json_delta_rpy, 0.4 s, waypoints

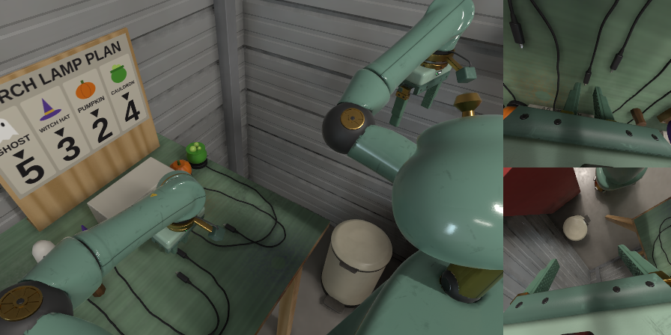R 405 -402 1113, 0 0 -100, 0 100 0, 110. L 549 166 904, 24 9 -97, -34 94 1, 24. Base. Camera 102 265 1551, 59 -41 -69, -58 -81 -2

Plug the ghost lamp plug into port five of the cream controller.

{"right": {"position": {"x": 0.3, "y": -0.2, "z": -0.2}}, "left": {"position": {"x": 0.5, "y": -0.4, "z": -38.8}, "rotation": {"roll": 0.0, "pitch": 0.0, "yaw": -0.8}}, "base": {"forward": 0.1, "left": -0.2, "turn_left": 0.0}}
